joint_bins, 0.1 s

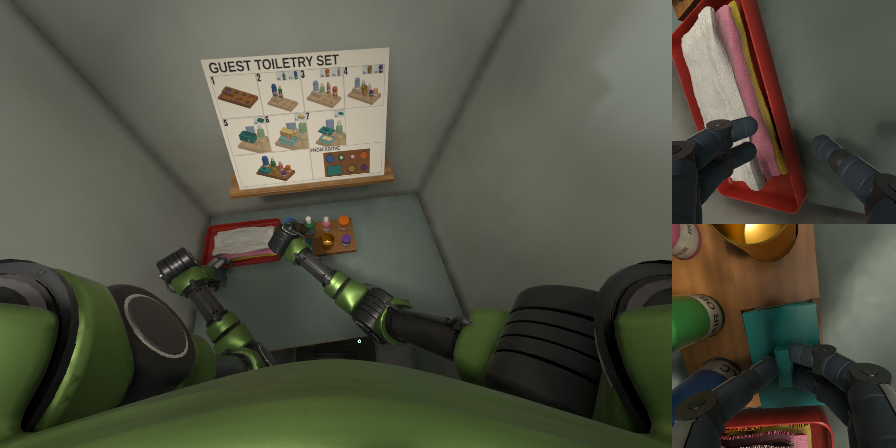R joints -50 18 74 -37 -65 -128, 484 152 873, 8 -7 -99, -99 -8 -7, 7, tips 0 -12 145, 12 12 146, -12 13 146. L joints 43 -11 113 -7 -106 -61, 361 417 894, 51 -15 -85, -82 23 -53, 43, tips 0 31 146, 12 -29 146, -12 -30 147. Torso joints 722. Base. Head 0 60. Camera 99 2 1711, 50 0 -87, 0 -100 0

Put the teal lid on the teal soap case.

128 128 127 128 129 129 0 128 128 128 128 128 128 128 128 128 128 128 128 128 128 128 88 128 128 128 128 128 128 128 128 128 128 128 128 128 128 128
